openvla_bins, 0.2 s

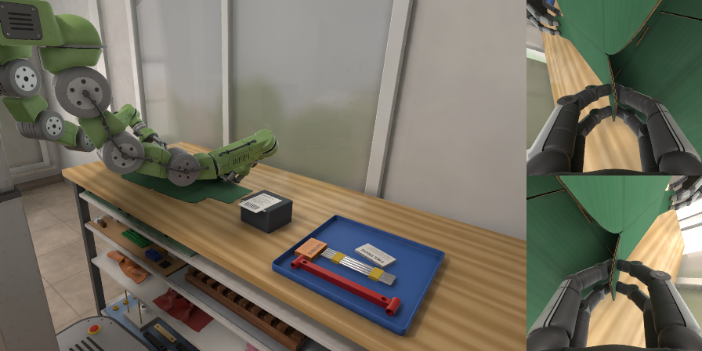R -143 2 1295, -60 44 67, -14 -88 46, 0, tips 19 -3 145, 18 9 143, -18 7 143, -18 -5 146. L -457 -85 1495, 63 77 -11, -76 63 12, 0, tips 19 2 145, 18 -10 144, -18 -8 144, -18 4 146. Base. Camera 508, 3 -93 -36

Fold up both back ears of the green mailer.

130 127 130 123 126 143 0 128 128 128 128 128 128 128 128 128 128 128 128 129 127 130 113 125 127 0 128 128 128 128 128 129 128 127 129 128 128 128 128 128 128
